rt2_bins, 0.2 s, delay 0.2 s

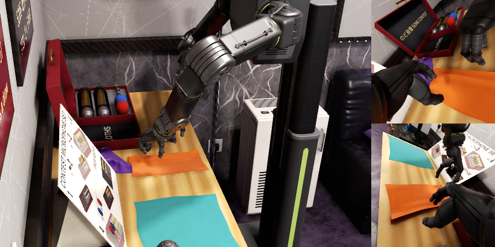R 332 33 68, -8 10 -99, 72 70 1, 40, tips 12 13 105, 20 66 106, 6 66 106, -8 34 55, -18 33 50. L 430 130 73, -8 -10 -99, -74 67 -1, 41, tips 12 -12 104, 20 -66 106, 5 -66 105, -8 -34 55, -18 -33 50. Base. Camera 615 1487 911, -18 -86 -47, -98 19 3

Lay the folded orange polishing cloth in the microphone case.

0 136 131 125 132 129 104 121 128 128 128 128 128 128 128 128 128 128 128 128 128 128 128 119 131 125 124 129 150 123 128 128 128 128 128 128 128 128 128 128 128 128 128 128 128 128 128 128
